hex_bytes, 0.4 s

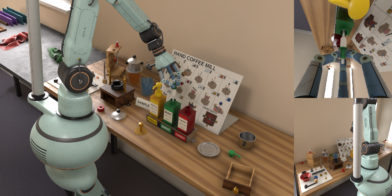R 148 782 1369, 48 83 -29, 79 -26 55, 11, tips 0 -15 147, 13 7 147, -9 6 146. Base. Camera 1036, 1 53 85, 100 -3 0

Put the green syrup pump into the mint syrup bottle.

8EC78298D800800800F05800800800800800800800800800800800800
